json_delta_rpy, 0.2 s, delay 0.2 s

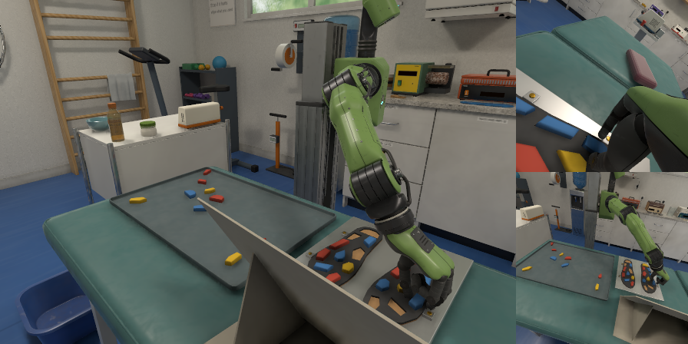R 371 -733 34, -1 0 -100, 98 -21 -1, 12, tips 15 28 124, 15 66 125, 7 43 74, -10 40 66. Base. Camera 364 -1262 452, -50 79 -36, 85 53 -2

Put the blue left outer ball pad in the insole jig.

{"arm": {"position": {"x": -0.1, "y": 0.1, "z": 10.0}, "grip": 0.13}}
